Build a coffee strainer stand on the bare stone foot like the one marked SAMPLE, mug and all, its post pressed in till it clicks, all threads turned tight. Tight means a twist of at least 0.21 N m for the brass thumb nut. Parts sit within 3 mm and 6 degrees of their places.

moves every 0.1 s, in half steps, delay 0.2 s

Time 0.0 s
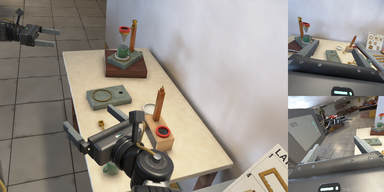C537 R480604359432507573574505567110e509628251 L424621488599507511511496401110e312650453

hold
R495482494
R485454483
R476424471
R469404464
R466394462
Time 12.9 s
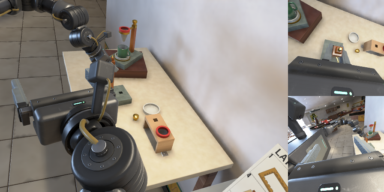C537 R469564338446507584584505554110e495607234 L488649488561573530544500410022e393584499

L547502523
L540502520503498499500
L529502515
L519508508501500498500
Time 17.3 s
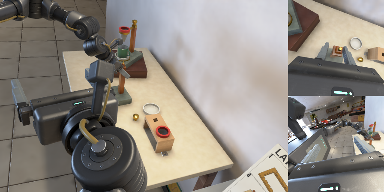C537 R469564338446507584584505554110e495607234 L499659494562573530544500410045e401589497

L459444481
L447430475
L449428462500500500540
L464430443502502501540
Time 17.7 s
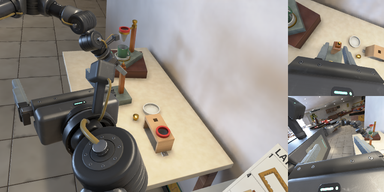C537 R469564338446507584584505554110e495607234 L492650491561573530544500410045e396585499

L494440425501506503540
L527458409499508502540e566456475
L555488407499510502540
L574526422501512503533
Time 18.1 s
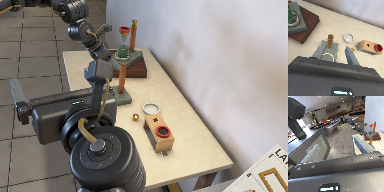C537 R469564338446507584584505554110e495607234 L490638477562573528541500409076e400577497

L584558446499512502500
L583580472499512502500
L576592492500510500500
L566598507500508500500e534562482
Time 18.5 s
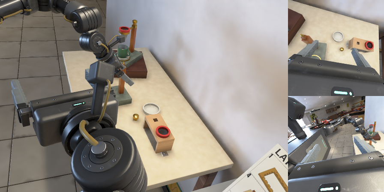C537 R469564337446507584584505554110e495607234 L505647465563574523534500406109e417582490

L560602515498506499500e527560485
L558602521498506499500
L553594522
L545574519501502498500
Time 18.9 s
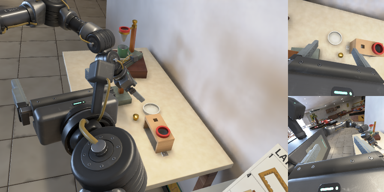C537 R469564337446507584584505554110e495607234 L518667467563575519530500404109e424594485

L534550514
L520528509
L511514505
hold
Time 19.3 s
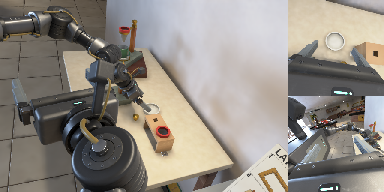C537 R469564338446507584584505554110e495607234 L526679469564575519529500404109e428601481

L502502501
hold
hold
L511510505500502500500
L523522509
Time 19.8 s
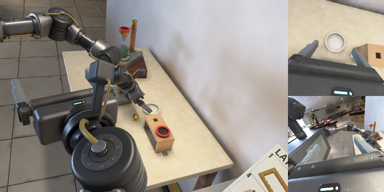C537 R469564338446507584584505554110e495607234 L526680470564574519529500404109e429602481

L531534512
L529534511
L528532509
L521526508
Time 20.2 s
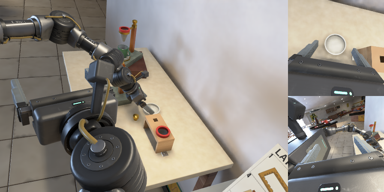C537 R469564338446507584584505554110e495607234 L531685471564574519528500404109e433606477

L514516505
hold
hold
L497498501500500500462
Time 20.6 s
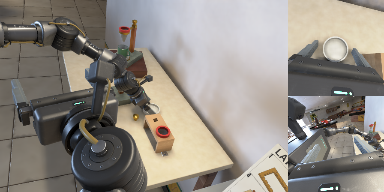C537 R469564338446507584584505554110e495607234 L535689472564574519528500404109e435609473

hold
L500500500
hold
hold
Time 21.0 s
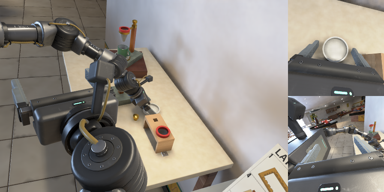C537 R469564338446507584584505554110e495607234 L535689473564574519528500404091e435609474

L500500500
L500498500
L500484500
L500468500
L500460500
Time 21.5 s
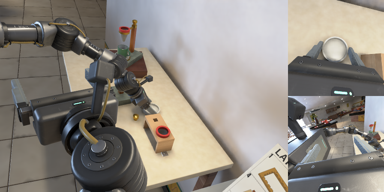C537 R469564338446507584584505554110e495607234 L535689473564574519528500404081e435609474

L500464500
L500478500
hold
hold
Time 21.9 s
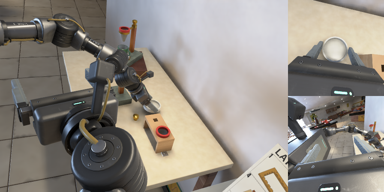C537 R469564337446507584584505554110e495607234 L535682473564574519528500404081e434604475

hold
L476486486501496498500
L451472473500494500500
L426460463500492500500
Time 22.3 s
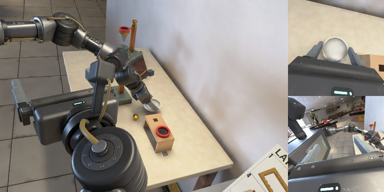C537 R469564338446507584584505554110e495607234 L535681473564574519528500404081e434604475

L410458462500492500500e457468538
L398462468500490500500
L391468478499488502500
L389474488499486502500
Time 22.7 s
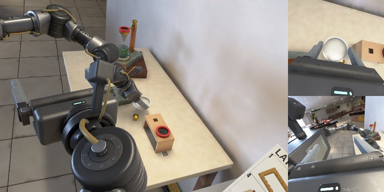C537 R469564338446507584584505554110e495607234 L517673465563574523534500406081e425598484

L387480497499486502500
L383484504500486500500
L383488511500486500500e450482526
L384494519501486503500
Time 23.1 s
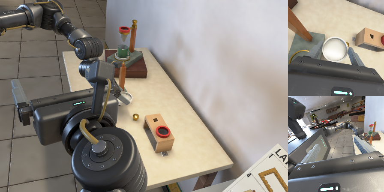C537 R469564338446507584584505554110e495607234 L494668464561574528543499410081e414596491

L390502533501486503500
L412520553501488503500
L439536570500492500500
L468544560500496500500
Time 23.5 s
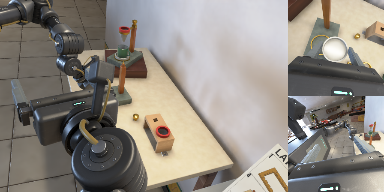C537 R469564337446507584584505554110e495607234 L473669470558574534550500414081e401594497

L485542539
L497530515
L499520504
hold
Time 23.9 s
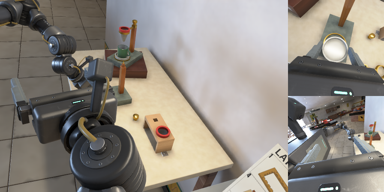C537 R469564338446507584584505554110e495607234 L469677479557574535552500415081e389600500

hold
hold
hold
hold
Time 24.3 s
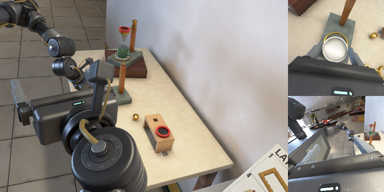C537 R469564338446507584584505554110e495607234 L469678479557574535552500415081e388601500

hold
hold
hold
L514500507
L529500515
